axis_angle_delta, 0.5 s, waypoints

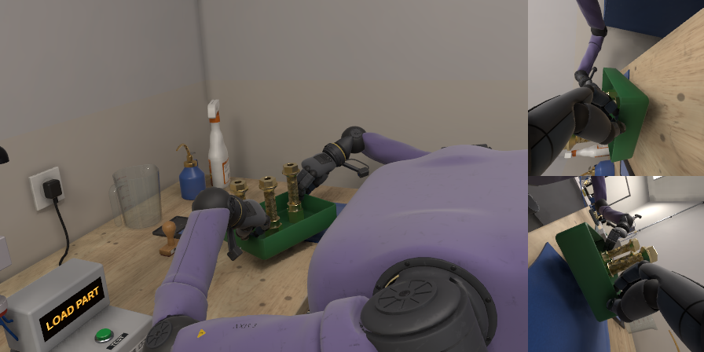R 473 -414 83, 53 25 -81, 21 89 41, 0, tips 17 36 104, 26 50 107, 7 50 107. L 502 -168 81, 50 -44 -74, 52 84 -15, 0, tips 19 -37 104, 26 -50 107, 7 -50 107. Camera 39 660 532, 42 -85 -32, -90 -43 -6

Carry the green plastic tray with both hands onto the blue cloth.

right position: 2.3 -8.9 0.3; rotation: 0.04 -0.05 1.00 7.7; thumb: 0.0 2.2 -1.1; index: 0.0 -2.1 -1.3; middle: 0.0 -1.3 -0.7
left position: -1.0 -8.7 0.3; rotation: -0.02 0.00 1.00 7.3; thumb: -0.2 -2.3 -1.3; index: 0.0 1.9 -1.1; middle: 0.0 1.1 -0.5
